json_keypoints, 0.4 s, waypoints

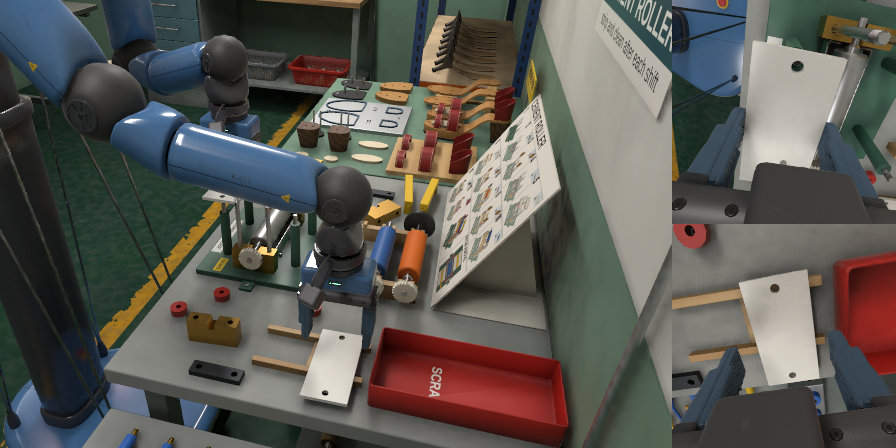R 625 -222 915, 0 0 -100, 100 2 0, 77. L 359 50 985, 0 0 -100, 100 0 0, 67. Base. Camera 745 -787 1467, -18 82 -54, 97 24 3
{"right": {"points": [624.5, -221.8, 1034.7, 576.2, -222.9, 914.6, 673.6, -220.6, 914.9]}, "left": {"points": [358.7, 49.8, 1104.9, 402.2, 49.4, 984.9, 315.2, 49.8, 984.9]}, "base": [0.0, 0.0, 0.000]}

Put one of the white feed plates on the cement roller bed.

{"right": {"points": [624.3, -222.3, 1035.8, 576.1, -223.4, 915.7, 673.4, -221.1, 916.0]}, "left": {"points": [358.7, 49.8, 1098.9, 395.6, 49.4, 978.9, 321.8, 49.7, 978.9]}, "base": [0.1, 0.0, 0.000]}
